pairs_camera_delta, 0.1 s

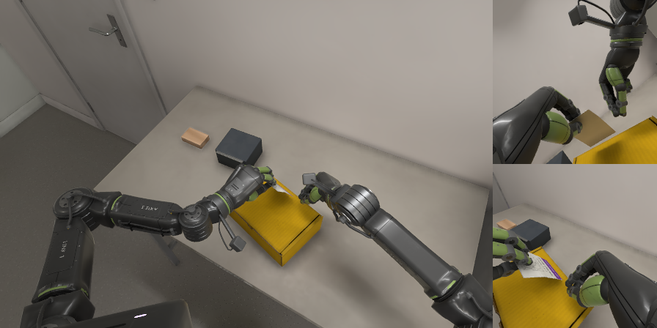R 154 90 829, -42 48 77, 31 -73 61, 0, tips 15 41 124, 24 50 125, 6 50 125, -10 41 60, -22 41 55. L 59 49 811, 57 0 82, -45 84 32, 0, tips 15 -41 123, 23 -52 125, 7 -52 125, -10 -42 56, -22 -42 51. Base. Camera 874, -9 -59 -80

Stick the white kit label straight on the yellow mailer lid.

R: position x=+0 y=+0 z=+0 thumb thumb_x=+0 thumb_y=+3 thumb_z=-1 index index_x=-1 index_y=-2 index_z=-1 middle middle_x=+0 middle_y=-1 middle_z=+0 ring ring_x=+0 ring_y=+0 ring_z=+0 little little_x=+0 little_y=+0 little_z=+0 | L: position x=+4 y=+6 z=-5 rotation rx=-0.1 ry=+0.2 rz=+0.6 thumb thumb_x=+1 thumb_y=-12 thumb_z=-4 index index_x=-2 index_y=+9 index_z=-4 middle middle_x=-1 middle_y=+8 middle_z=-5 ring ring_x=+0 ring_y=+0 ring_z=+0 little little_x=+1 little_y=+0 little_z=+0 | base forward=+0 left=+0 turn_left=+0.0
